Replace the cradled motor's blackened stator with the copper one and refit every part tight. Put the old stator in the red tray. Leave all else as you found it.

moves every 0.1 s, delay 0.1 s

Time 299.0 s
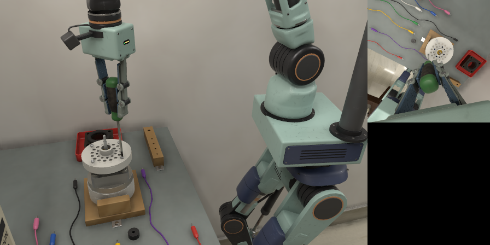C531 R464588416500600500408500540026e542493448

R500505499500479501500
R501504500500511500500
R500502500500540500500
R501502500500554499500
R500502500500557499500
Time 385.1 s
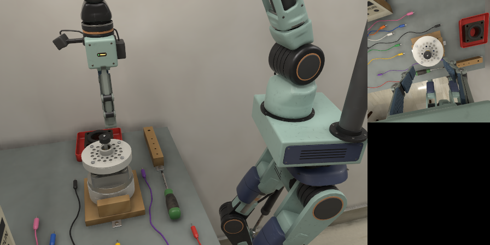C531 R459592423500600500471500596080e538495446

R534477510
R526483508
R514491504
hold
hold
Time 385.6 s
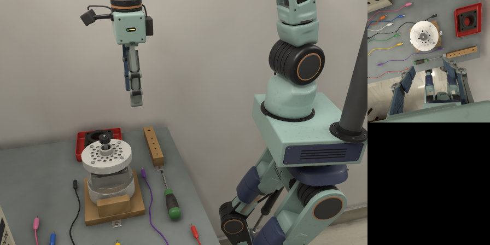C531 R472583427500600499472500596080e554489452

hold
hold
hold
hold
hold
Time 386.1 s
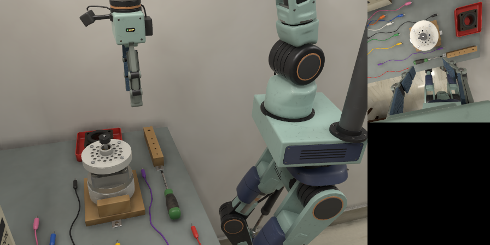C531 R472583427500600500471500596080e553489452

hold
hold
hold
hold
hold
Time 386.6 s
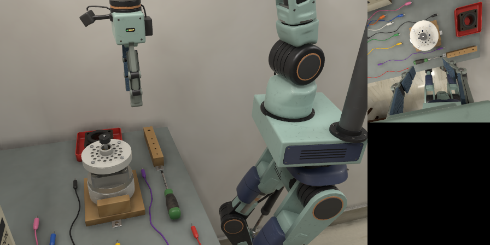C531 R472583427500600500471500596080e553489452

done
